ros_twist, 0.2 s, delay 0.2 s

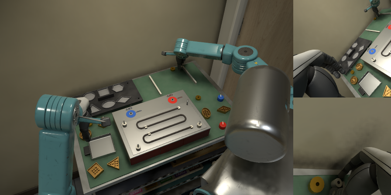R 708 -387 848, 0 0 -100, 49 -87 0, 15, tips 16 26 124, 15 68 125, 6 43 74. L 483 284 1141, 1 0 -100, -85 53 -1, 59, tips 15 -10 124, 21 -84 126, 4 -84 125. Base. Camera 65 411 1683, 52 -44 -73, -67 -74 -3

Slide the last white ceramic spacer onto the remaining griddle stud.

right_twist: {linear: {x: 0.000, y: 0.000, z: 0.000}, angular: {x: 0.00, y: 0.00, z: 0.00}}
right_gripper: {position: 0.006}
right_thumb: {thumb_x: 0.000, thumb_y: 0.012, thumb_z: 0.000}
right_index: {index_x: 0.000, index_y: -0.012, index_z: 0.000}
right_middle: {middle_x: 0.000, middle_y: 0.000, middle_z: 0.000}
left_twist: {linear: {x: 0.000, y: 0.000, z: 0.000}, angular: {x: 0.00, y: 0.00, z: 0.00}}
left_gripper: {position: 0.060}
left_thumb: {thumb_x: 0.000, thumb_y: 0.000, thumb_z: 0.000}
left_index: {index_x: 0.000, index_y: 0.000, index_z: 0.000}
left_middle: {middle_x: 0.000, middle_y: 0.000, middle_z: 0.000}
cmd_vel: {linear: {x: 0.000, y: 0.000}, angular: {z: 0.00}}
